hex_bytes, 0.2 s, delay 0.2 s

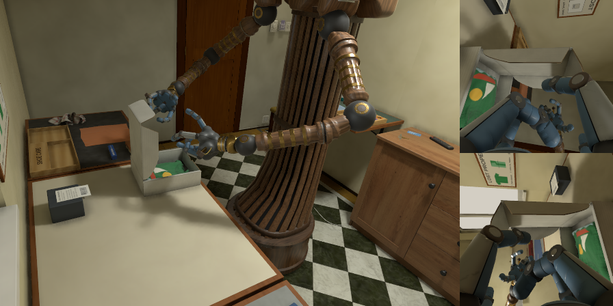R -307 548 1375, -23 18 -96, 67 74 -2, 37, tips 0 -27 176, -26 0 114, 0 30 179, -140 0 161. L -158 549 1102, -94 18 30, -33 -73 -60, 36, tips 0 26 176, -26 0 113, 0 -30 179, -139 0 161. Base. Camera 1568, 4 47 88, 100 -9 0

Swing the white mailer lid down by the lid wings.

8007B680A8737F098FCF68008008008008008008008008008008008007FF83F80776C804667D07800800800800800800800800800800800800800800800
